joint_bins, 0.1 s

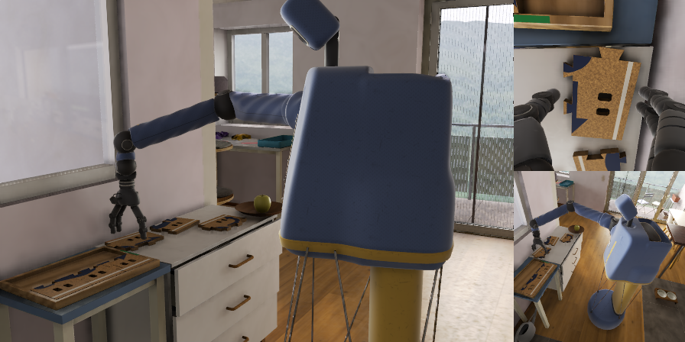R joints 94 40 -113 77 -71 7 149, 888 -373 56, 0 1 -100, 94 -35 0, 136, tips 0 -80 176, 15 78 178, -15 79 178. Torso joints 693. Base. Camera -104 1417 653, 25 -95 -18, -97 -25 -1

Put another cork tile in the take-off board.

127 129 129 127 128 129 129 228 128 128 128 128 128 128 128 128 128 128 128 128 128
